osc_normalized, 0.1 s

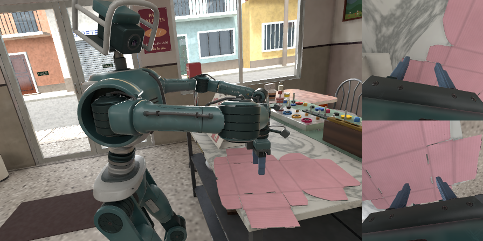R 480 -52 103, -1 1 -100, -6 -100 -1, 64. L 595 236 92, 5 -1 -100, -4 -100 1, 62. Base. Camera 245 -745 530, -4 95 -30, 99 1 -11

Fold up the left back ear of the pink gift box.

[0.000, 0.000, 0.000, 0.000, 0.000, 0.000, -0.16, 0.002, 0.001, 0.003, -0.007, 0.005, 0.001, 0.61, 0.000, 0.000, 0.000]
